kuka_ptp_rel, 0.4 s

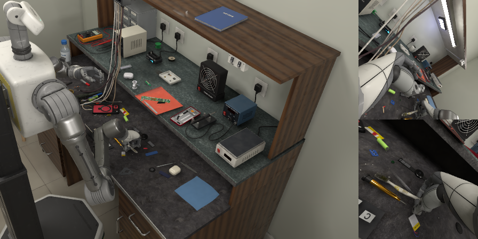R joints 6 25 -55 115 -13 -77 60, 456 -105 3, 0 0 -100, 100 4 0, 0, tips 18 41 122, 20 62 123, 7 47 76, -11 43 68. L joints -12 15 16 128 95 -64 32, 453 212 251, 0 -100 0, -100 0 0, 24, tips 15 -31 134, 25 -71 136, 6 -71 135, -11 -71 131. Torso joints 773. Base. Camera -299 -1252 1341, 53 57 -63, 77 -63 9

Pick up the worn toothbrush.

R: PTP_REL {A1 0.33, A2 0.02, A3 0.37, A4 2.07, A5 0.59, A6 -2.13, A7 -0.75}
R: SET_middle({middle_x 0.1, middle_y 0.1, middle_z -3.8})
R: SET_ring({ring_x 0.0, ring_y 1.0, ring_z -3.9})
L: PTP_REL {A1 0.14, A2 -0.55, A3 -0.80, A4 0.23, A5 -0.81, A6 0.43, A7 0.18}
